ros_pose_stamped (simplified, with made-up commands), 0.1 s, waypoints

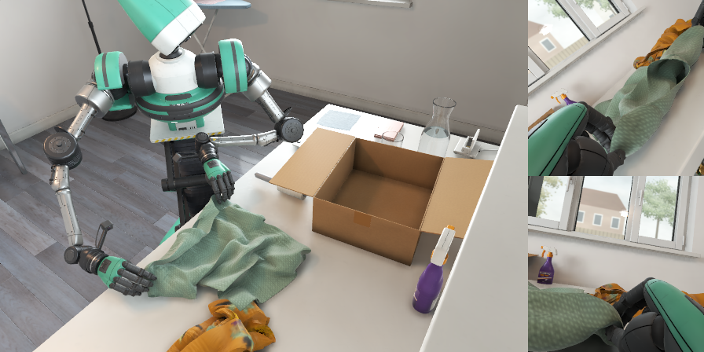R 665 -115 43, 22 80 -56, 67 29 68, 0, tips 17 44 122, 22 58 126, 4 57 125, -12 51 122, -27 53 109. L 375 96 41, 48 15 -86, -83 -24 -50, 0, tips 16 -44 122, 23 -56 125, 4 -55 124, -12 -51 122, -27 -53 109. Camera 1343 129 852, -79 10 -60, 16 99 -5
right_pose: {position: {x: 0.6654, y: -0.1155, z: 0.0431}, orientation: {x: -0.374, y: -0.799, z: -0.464, w: 0.080}}
right_gripper: {position: 0.0000}
right_thumb: {thumb_x: 0.0173, thumb_y: 0.0438, thumb_z: 0.1220}
right_index: {index_x: 0.0219, index_y: 0.0583, index_z: 0.1258}
right_middle: {middle_x: 0.0040, middle_y: 0.0570, middle_z: 0.1249}
right_ring: {ring_x: -0.0121, ring_y: 0.0513, ring_z: 0.1217}
right_little: {little_x: -0.0272, little_y: 0.0529, little_z: 0.1091}
left_pose: {position: {x: 0.3751, y: 0.0957, z: 0.0415}, orientation: {x: -0.772, y: 0.580, z: -0.155, w: 0.211}}
left_gripper: {position: 0.0000}
left_thumb: {thumb_x: 0.0156, thumb_y: -0.0444, thumb_z: 0.1217}
left_index: {index_x: 0.0229, index_y: -0.0563, index_z: 0.1254}
left_middle: {middle_x: 0.0044, middle_y: -0.0551, middle_z: 0.1238}
left_ring: {ring_x: -0.0125, ring_y: -0.0514, ring_z: 0.1216}
left_little: {little_x: -0.0274, little_y: -0.0534, little_z: 0.1094}

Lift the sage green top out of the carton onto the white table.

right_pose: {position: {x: 0.6615, y: -0.1216, z: 0.0345}, orientation: {x: -0.350, y: -0.813, z: -0.460, w: 0.075}}
right_thumb: {thumb_x: 0.0184, thumb_y: 0.0645, thumb_z: 0.1120}
right_index: {index_x: 0.0204, index_y: 0.0417, index_z: 0.1184}
right_middle: {middle_x: 0.0047, middle_y: 0.0499, middle_z: 0.1219}
right_ring: {ring_x: -0.0121, ring_y: 0.0522, ring_z: 0.1217}
right_little: {little_x: -0.0271, little_y: 0.0539, little_z: 0.1092}
left_pose: {position: {x: 0.3674, y: 0.0916, z: 0.0318}, orientation: {x: -0.773, y: 0.586, z: -0.144, w: 0.195}}
left_thumb: {thumb_x: 0.0184, thumb_y: -0.0650, thumb_z: 0.1111}
left_index: {index_x: 0.0203, index_y: -0.0409, index_z: 0.1189}
left_middle: {middle_x: 0.0043, middle_y: -0.0504, middle_z: 0.1217}
left_ring: {ring_x: -0.0125, ring_y: -0.0523, ring_z: 0.1216}
left_little: {little_x: -0.0275, little_y: -0.0538, little_z: 0.1094}
